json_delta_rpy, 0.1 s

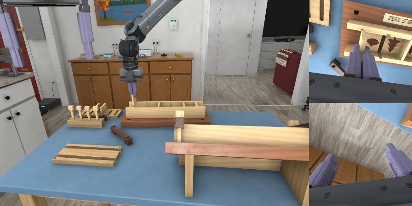R 317 46 1227, 0 0 -100, 0 100 0, 94. L -129 338 972, -2 2 -100, 54 84 0, 7. Base. Camera 680 42 1263, -83 41 -37, 46 89 -5

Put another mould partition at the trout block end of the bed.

{"left": {"position": {"x": 0.6, "y": -0.5, "z": -2.0}, "rotation": {"roll": -0.3, "pitch": -0.4, "yaw": 0.0}, "grip": 0.00}}
